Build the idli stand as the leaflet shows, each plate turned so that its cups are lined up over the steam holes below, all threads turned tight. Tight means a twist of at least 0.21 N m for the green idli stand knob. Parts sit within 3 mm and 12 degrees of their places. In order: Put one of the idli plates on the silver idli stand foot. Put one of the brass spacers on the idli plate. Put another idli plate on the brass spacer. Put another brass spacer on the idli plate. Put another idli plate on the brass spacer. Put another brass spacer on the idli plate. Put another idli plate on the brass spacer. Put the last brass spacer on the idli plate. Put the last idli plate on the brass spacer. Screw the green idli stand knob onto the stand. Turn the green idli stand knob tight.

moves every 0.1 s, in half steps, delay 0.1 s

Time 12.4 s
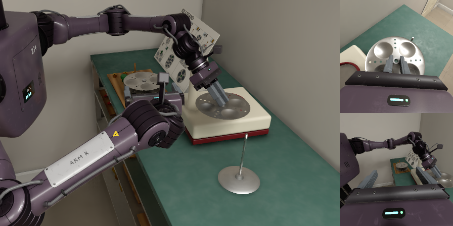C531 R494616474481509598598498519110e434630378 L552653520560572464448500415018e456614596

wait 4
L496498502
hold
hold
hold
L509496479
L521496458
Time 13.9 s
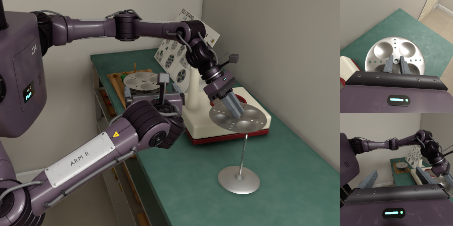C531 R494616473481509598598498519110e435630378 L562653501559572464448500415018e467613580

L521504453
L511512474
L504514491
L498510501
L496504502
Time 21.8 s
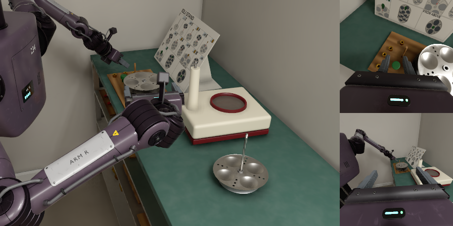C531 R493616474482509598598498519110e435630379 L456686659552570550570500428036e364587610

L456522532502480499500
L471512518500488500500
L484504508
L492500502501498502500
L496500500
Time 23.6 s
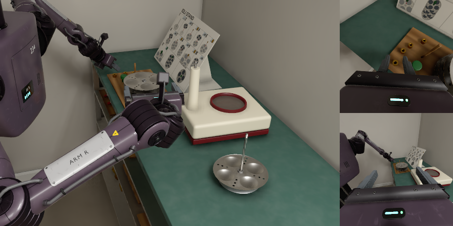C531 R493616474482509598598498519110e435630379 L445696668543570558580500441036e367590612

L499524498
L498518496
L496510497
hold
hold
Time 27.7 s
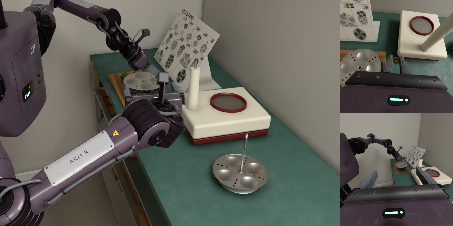C531 R493616474482509598598498519110e435630379 L499663590569570520529500404018e390599621

L549476409500514500500
L551476408502514499500
L554478409502514499500
L553482411500516500500
L553484411500516500500
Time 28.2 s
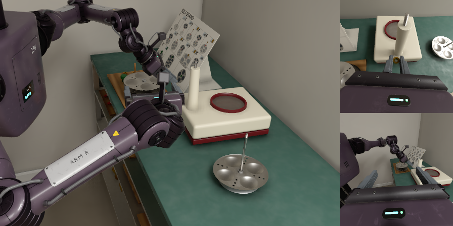C531 R494616474482509598598498519110e435630379 L516657562571570510513500401018e426613617

L555484410499516498500e592520452
L556486409499516498500
L557488411500516500500
L558492413500516500500
L559492415499516498500
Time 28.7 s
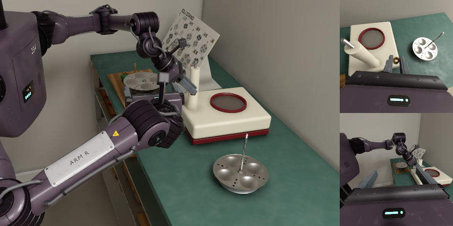C531 R494616474482509598598498519110e435630378 L531654540571570500500500400018e445617606

L559494415499516498500
L562494416499516498500
L562496416499516498500
L563498417499516498500
L561498418499516498500
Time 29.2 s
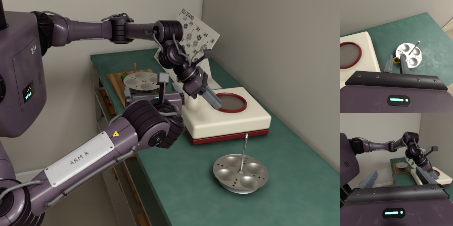C531 R494616474482509598598498519110e435630378 L549654516571570489484500401018e461619589

L559496419499516498500
L559498424499516498500
L553500434499514498500
L540504447499510498500
L523510470499506498500
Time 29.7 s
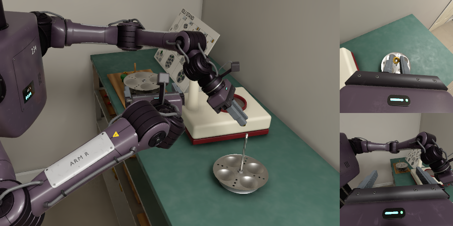C531 R494616473482509598598498519110e434630378 L565655494568570479470500404018e471618570

L509516491
L502514504
L497506504
L497502504
hold
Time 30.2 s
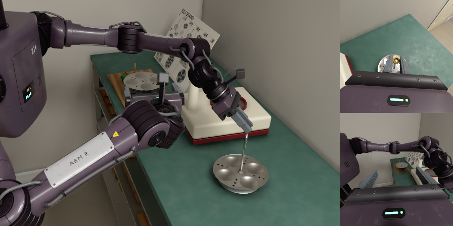C531 R493616474481509598598498519110e434630378 L567658491568569477469500405018e472618566

hold
hold
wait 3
L496498505
L497498506
hold
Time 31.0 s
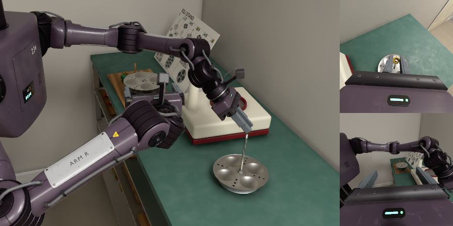C531 R494616473481509598598498519110e434630378 L567658492568569478469500405018e472618566

hold
hold
L498504501
L498512501
L496522502
L496532502
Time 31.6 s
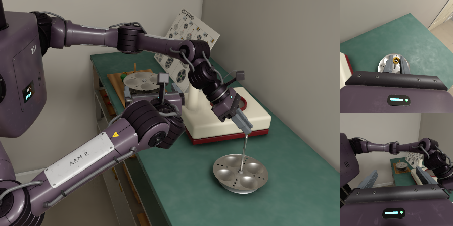C531 R494616473481509598598498519110e434630378 L568660492568569477469500405018e472619566

L496550502
L498564501
L498572501
L498574501
L496572502
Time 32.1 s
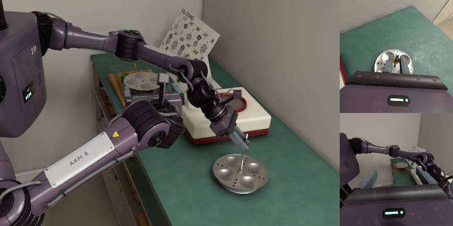C531 R494616473482509598598498519110e434630378 L568677492568570478469500405018e470625566

L496570502
L496558502
L498544501
L496530502
L496518502
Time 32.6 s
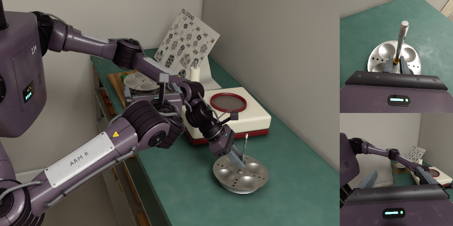C531 R494616473482509598598498519110e434630378 L568694492568570478469500405018e469632565

L496508502
hold
hold
L498498501500500500518
hold
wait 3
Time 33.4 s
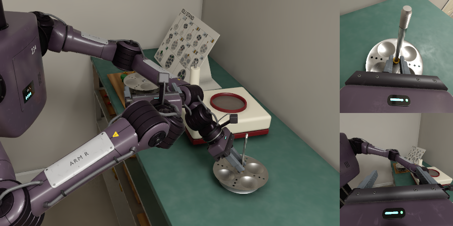C531 R494616473481509598598498519110e434630378 L568695492568569477469500405018e469633564

hold
hold
hold
L478482509
L457466518
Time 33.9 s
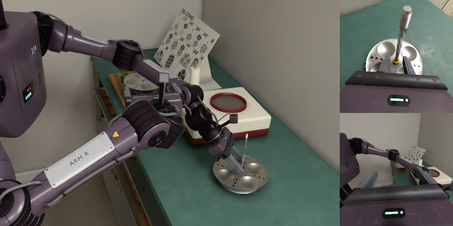C531 R494616473481509598598498519110e434630378 L567695492568570478469500405036e469633564

L434468530
L417482539500502500500
L409498546
L410506547
L411510554
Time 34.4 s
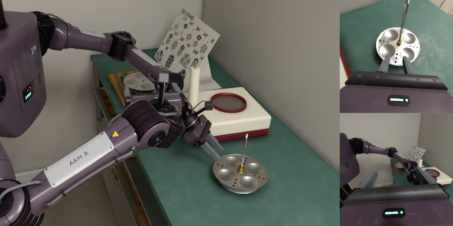C531 R493616474482509598598498519110e434630378 L547690502568569477468500405036e461632583

L416508560501496502500
L421504569501490502500
L426498575500486500500
L437492583498482501500e446474556
L443490589498478501500
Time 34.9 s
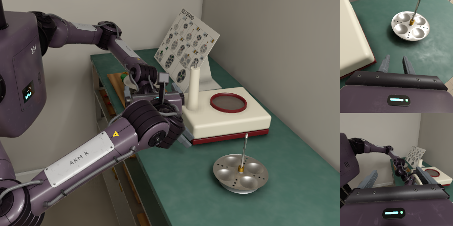C531 R493616474481509598598498519110e435630378 L525691520570570483476500403036e446630602

L449488592500476500500
L450488594501476502500
L451486596501474502500
L453486595500474500500
L453486595500474500500
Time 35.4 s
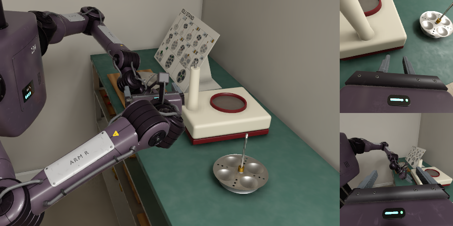C531 R493616474481509598598498519110e435630378 L511687546571570499499499400036e429621615

L453486597501474502500
L455486596501476502500
L455486596500476500500
L458486597502476499500
L461484597502476499500
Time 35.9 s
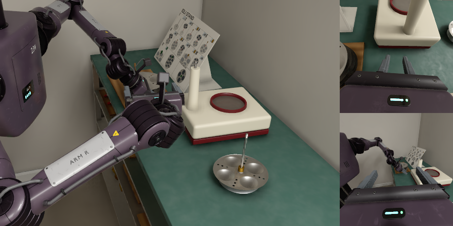C531 R493616474481509598598498519110e435630378 L499684573569570516523499403036e408608622

L462484596500478500500e432462499
L463484598500478500500e434466494
L467484601500478500500e441468490
L469486600501478502500
L471484599500478500500
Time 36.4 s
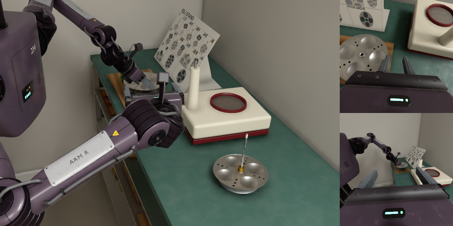C531 R493616474481509598598498519110e435630379 L490679601564570531543500410036e389596621

L471484596500480500500
L477486585500484500500
L482488568500486500500
L486490550501490502500e489500497
L491492530501494502500e493504499
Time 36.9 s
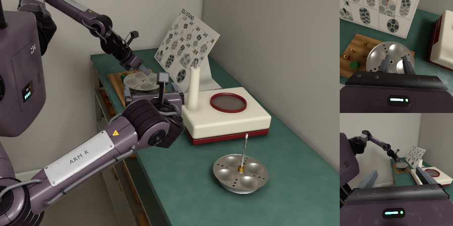C531 R493616474481509598598498519110e435630379 L483676625558571541558500418036e378590617

L495496516
L497498506500498500500
L496498502
hold
hold
hold
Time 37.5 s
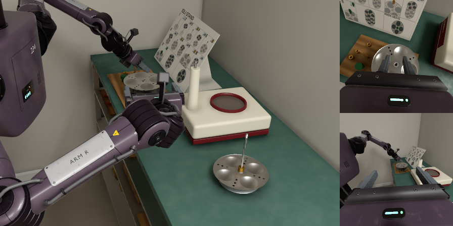C531 R493616474481509598598498519110e435630379 L483676628557571542559500420036e377590617

hold
L498498496
L497498495
L497498495
L498498496
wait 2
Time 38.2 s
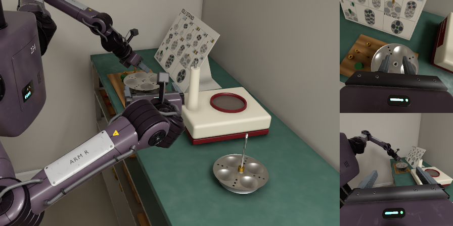C531 R493616474481509598598498519110e435630379 L483676627557571542559500419036e377590617

L497516499
L496536497
L499540498
L499536498
L496528497
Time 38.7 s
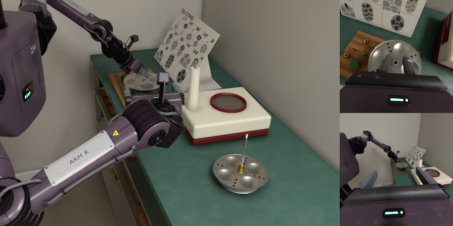C531 R494616474482509598598498519110e435630379 L483683627557571542559500419036e381591618

L496518497
L497508499
hold
hold
L499500498502500499464
hold
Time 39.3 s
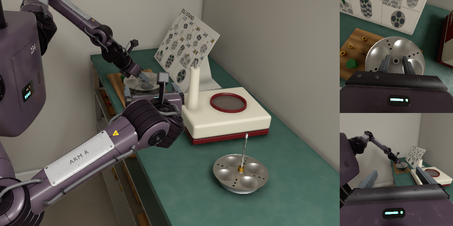C531 R493616474482509598598498519110e435630379 L483687627557571542559500420036e383592619

hold
L497500499
hold
hold
L496496497
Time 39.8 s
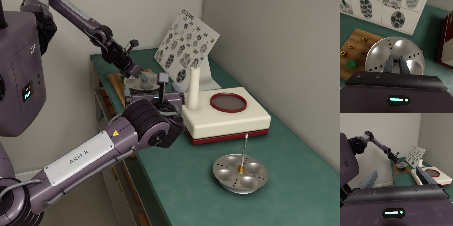C531 R493616474481509598598498519110e435630379 L483687627557570542559500420017e383592619

L496482497
L499464498
L498462501
L497468499e482502496
L497480499e490506498
